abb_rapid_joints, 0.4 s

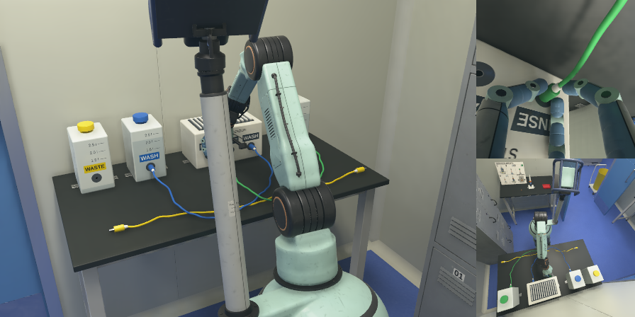R joints 8 17 101 32 32 -128, 560 -13 851, 39 20 -90, -13 98 16, 20, tips 0 -20 147, 15 10 146, -13 10 145. Torso joints 117. Base. Camera -784 523 1521, 82 -39 -43, -43 -90 -1
MoveAbsJ [7.8,16.8,101.5,31.8,32.0,-127.6], vmax, fine, tool0;
g_MoveTo 20.2;
Set_thumb [0.0,-20.3,146.7];
Set_index [14.5,9.9,145.9];
Set_middle [-12.8,10.1,145.4];
Set_torso [117.2];
Set_base [0.0,0.0,0.0];

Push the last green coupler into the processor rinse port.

MoveAbsJ [8.0,16.3,101.8,31.7,32.2,-127.5], vmax, fine, tool0;
g_MoveTo 36.7;
Set_thumb [0.0,-23.3,146.4];
Set_index [24.7,12.7,147.3];
Set_middle [-26.0,12.4,147.5];
Set_base [0.2,0.0,0.0];
